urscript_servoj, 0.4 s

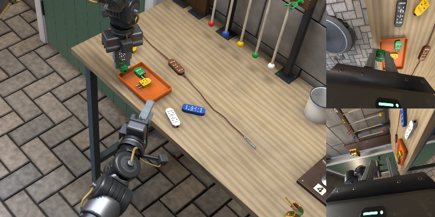R joints 66 -12 -77 65 -5 -1 -29, 571 338 120, 26 97 0, 0 0 -100, 34. L joints -39 126 26 92 -70 26 52, 478 550 86, 0 -1 -100, 90 43 0, 24. Torso joints 575. Camera 580 -579 1163, 2 66 -75, 100 5 7
servoj([1.1435, -0.2087, -1.3502, 1.1341, -0.0916, -0.0098, -0.5050]) # right
rq_move(177) # right
servoj([-0.6873, 2.1912, 0.4579, 1.5991, -1.2217, 0.4604, 0.9052]) # left
rq_move(199) # left
set_torso([0.575])

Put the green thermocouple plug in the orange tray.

servoj([-0.5335, 2.0733, 0.2597, 1.6267, -1.2129, 0.4151, 1.0847]) # left
rq_move(254) # left
